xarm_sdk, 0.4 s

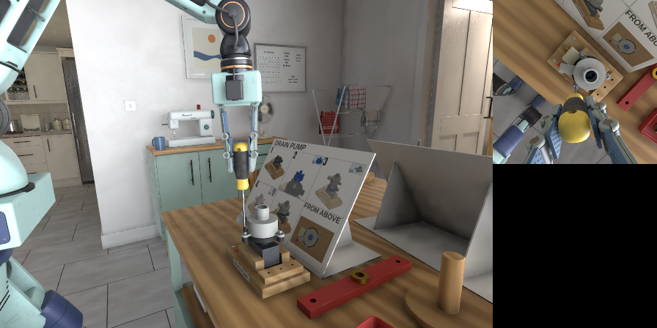R 506 -124 264, 1 0 -100, 86 -50 0, 31. Base. Camera 287 -657 374, 39 90 -20, 91 -40 -4
arm.set_servo_cartesian([506.1, -123.7, 263.8, 179.8, -0.3, 59.7])
arm.set_gripper_position(193)
base.move(0.0, 0.0, 0.0)

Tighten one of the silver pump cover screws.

arm.set_servo_cartesian([508.6, -125.2, 261.7, 180.3, -0.2, 3.9])
arm.set_gripper_position(138)
base.move(-0.1, 0.1, 0.0)
